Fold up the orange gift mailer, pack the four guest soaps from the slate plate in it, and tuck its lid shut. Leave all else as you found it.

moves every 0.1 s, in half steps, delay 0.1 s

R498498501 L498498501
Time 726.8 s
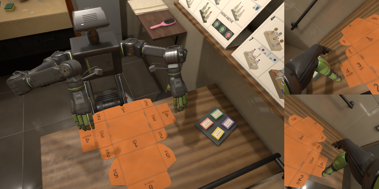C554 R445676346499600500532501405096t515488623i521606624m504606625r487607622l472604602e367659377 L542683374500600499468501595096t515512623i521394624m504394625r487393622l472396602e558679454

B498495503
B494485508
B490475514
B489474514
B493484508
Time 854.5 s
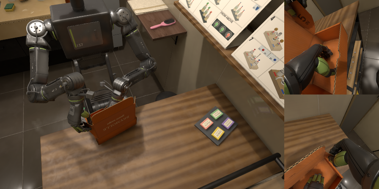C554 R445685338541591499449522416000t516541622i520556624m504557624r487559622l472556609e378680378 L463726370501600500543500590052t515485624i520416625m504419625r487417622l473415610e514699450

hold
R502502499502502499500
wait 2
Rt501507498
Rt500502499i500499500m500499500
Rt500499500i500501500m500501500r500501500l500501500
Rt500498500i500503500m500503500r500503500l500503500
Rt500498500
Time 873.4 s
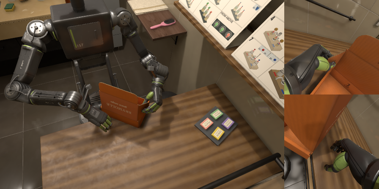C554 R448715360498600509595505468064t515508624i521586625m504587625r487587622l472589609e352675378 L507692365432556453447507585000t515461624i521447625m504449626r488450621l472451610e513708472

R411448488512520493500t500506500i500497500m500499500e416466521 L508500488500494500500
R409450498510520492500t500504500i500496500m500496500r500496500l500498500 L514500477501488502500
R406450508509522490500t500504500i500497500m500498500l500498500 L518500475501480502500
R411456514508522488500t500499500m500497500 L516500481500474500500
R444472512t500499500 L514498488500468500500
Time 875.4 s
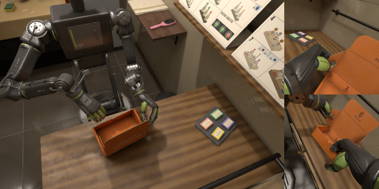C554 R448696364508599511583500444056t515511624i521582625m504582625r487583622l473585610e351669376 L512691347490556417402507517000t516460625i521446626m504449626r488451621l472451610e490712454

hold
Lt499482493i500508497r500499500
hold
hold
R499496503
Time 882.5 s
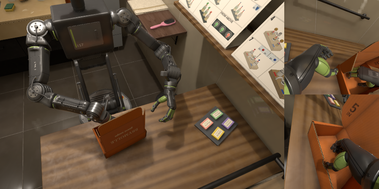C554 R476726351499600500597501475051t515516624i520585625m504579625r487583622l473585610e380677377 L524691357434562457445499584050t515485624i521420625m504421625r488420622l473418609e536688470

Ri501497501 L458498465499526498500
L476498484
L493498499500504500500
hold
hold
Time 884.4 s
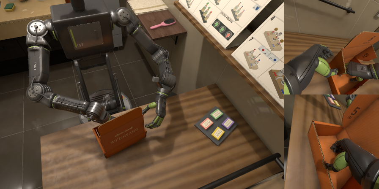C554 R475726351499600500597501475055t515513624i521586625m504580625r487583622l473585610e380677377 L508692351428562467458500591049t514485624i521420625m504421625r488421622l473418609e532689460

L469492472500490500500t502488499i500506500m500503500l500505500
L478494477499492498500t501492499m500503500r500504500l500505500
L484494481500492500500t501498500i500502500r500503500e494498485
L489494483500494500500t501498500i500502500m500503500r500504500l500504500
L490494485500496500500i500502500m500503500r500504500
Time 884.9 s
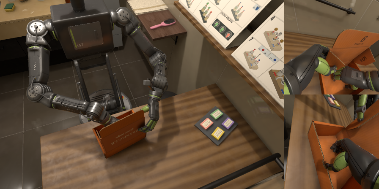C554 R475726351499600500597501475055t515513624i521586625m504580625r487583622l473585610e380677377 L501691344431562462451500587035t514475623i521426625m504424625r488427622l473425609e528690455

L492496486500496500500t502497500i500503500m500503500l500503500
L494498490500496500500t502496500m500503500r500503500l500502500
L497498493i500502500l499502500
Lt501495500i500503500m500502500r500502500l499502500
L499498498t501494499i500504499m500503499r500502500l500503500
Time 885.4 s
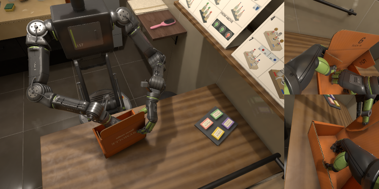C554 R475726351499600500597501475055t515513624i521586625m504580625r487583622l473585610e380677377 L500690341432562460449500586029t514473623i521430625m504429625r488432622l473429609e527690452

Lt501493498i500504499m500503499r500503500l500503500
Lt502492498i500504499m500504499l500503500
Lt501494499m500502500
Lt501497500i500501500r500502499
Li500502500r500502499l500501500
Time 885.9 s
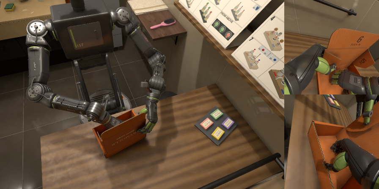C554 R475726351499600500597501475055t515513624i521586625m504580625r487583622l473585610e380677377 L500690341433562460449500586019t515467623i521434624m504433624r488434622l472433609e526690452

Lt501497499m500501500l500502500
Lt501496499i500502500m500502500
Lt501495499i500502500r500501500
Ll500501500
Li500503500m500501500
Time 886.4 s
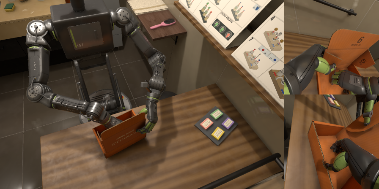C554 R475726351499600500597501475055t515513624i521586625m504580625r487583622l473585610e380677377 L500690341433562460449500586017t515467623i521435624m504434624r488435621l472435609e526690452

Lt500495499m500502500r500502500l500502500
hold
Lt500495499i500503499m500502500l500502500
Lt500495499r500502499
hold
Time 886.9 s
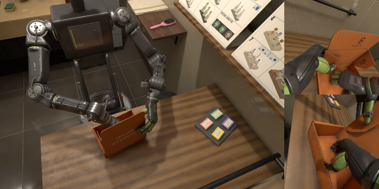C554 R475726351499600500597501475055t515513624i521586625m504580625r487583622l473585610e380677377 L500690341433562460449500586013t515465623i521437625m504436624r488436622l472437609e526690452

Li500502500m500501500
Ll500501500
Li500502500m500501500
Lt500496499
Lt500495499i500503500m500502500l501502500
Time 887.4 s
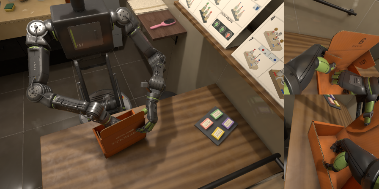C554 R475726351499600500597501475055t515513624i521586625m504580625r487583622l473585610e380677377 L500690341433562460449500586011t515464623i521439625m504437625r488437621l472437609e526690452

hold
Li500503499
Lt499495499i500503499m500503500l500502499
hold
Lt499495498i500503499
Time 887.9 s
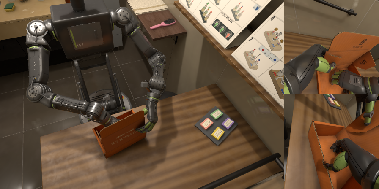C554 R475726351499600500597501475055t515513624i521586625m504580625r487583622l473585610e380677377 L500690341433562460449500586007t515462623i521441624m504439625r488438621l473439609e527690452

Lt500494498i500503499m500502499
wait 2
Lt500497499i500501500m500501500l501500500
Lt500501500i499500500m500500501l499500500
Lt500502500i500498500m500498500r500498500l500498500
Lt500504500i500496500m500496500r500495500l500497500
Lt500503500i501496500m500495500r500497500l500495500
Li500497500m500497500r500499500
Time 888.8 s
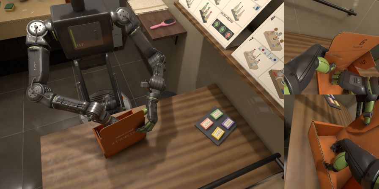C554 R475726351499600500597501475055t515513624i521586625m504580625r487583622l473585610e380677377 L500690341433562460449500586012t514465623i521439624m504438625r488436621l472437609e527690452

Li500499500l500498500
Lt501500500i500501500
L506500504t501508500i500495500m500495500r500495500l500493500
L518502512501504497500t501511501i500494501r500495501
L532502521500508496500t501515500i500490501m500491500r500491501l500490500
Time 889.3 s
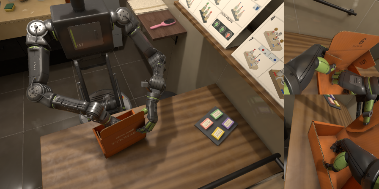C554 R475726351499600500597501475055t515513624i521586625m504580625r487583622l473585610e380677377 L500690341433562460449500586020t515470624i521436624m504434625r488433621l472432609e527690452

L542502528502510495500t500512500i500493501
L547502535504510494500t500513499i500492500m500493500r500493500l500493500
L550502538505510491500t500504500r500495500
L551500540507514486500i500495500m500495500r500495500l500495500
L551498540509516479500t500498501m500497500
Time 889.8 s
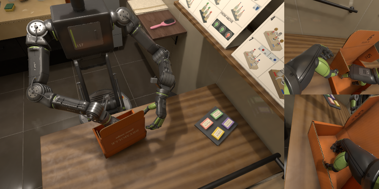C554 R475726351499600500597501475055t515513624i521586625m504580625r487583622l473585610e380677377 L511691349433567467456500590051t515489624i521423625m504423625r488422622l472420609e533686459

L545498542510516472500t500500501i500496500m500496500r500497500l500497500
L536500546510514470500m500498500
L524502555510512470500t500502500i500497500m500497500r500497500l500497500
L514506566509510468500
L503508576506508467500t500503500i500498500m500498500r500497500l500498500
